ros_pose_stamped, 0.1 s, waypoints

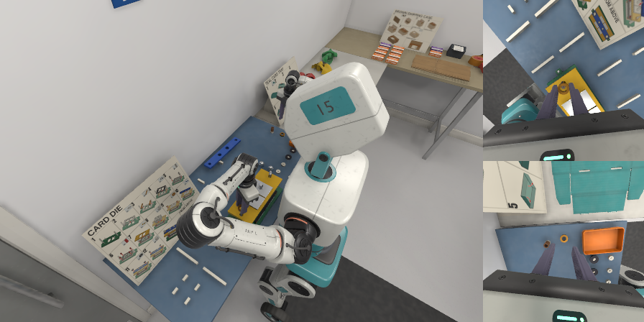R 382 -518 1002, 0 0 -100, -97 25 0, 44. L 289 123 1033, 3 5 -100, 87 -50 0, 28. Base. Camera 39 569 1896, 33 -57 -75, -86 -51 2
right_pose: {position: {x: 0.3823, y: -0.5176, z: 1.0019}, orientation: {x: -0.610, y: 0.792, z: -0.001, w: 0.002}}
right_gripper: {position: 0.0435}
left_pose: {position: {x: 0.2886, y: 0.1227, z: 1.0334}, orientation: {x: -0.865, y: -0.501, z: -0.022, w: 0.013}}
left_gripper: {position: 0.0283}
base: {forward: 0.0000, left: 0.0000, turn_left: 0.000}

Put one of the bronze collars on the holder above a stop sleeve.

right_pose: {position: {x: 0.3823, y: -0.5173, z: 1.0016}, orientation: {x: -0.610, y: 0.792, z: -0.001, w: 0.002}}
left_pose: {position: {x: 0.2885, y: 0.1226, z: 1.0203}, orientation: {x: -0.867, y: -0.497, z: -0.022, w: 0.011}}
left_gripper: {position: 0.0000}
base: {forward: 0.0002, left: 0.0000, turn_left: 0.000}
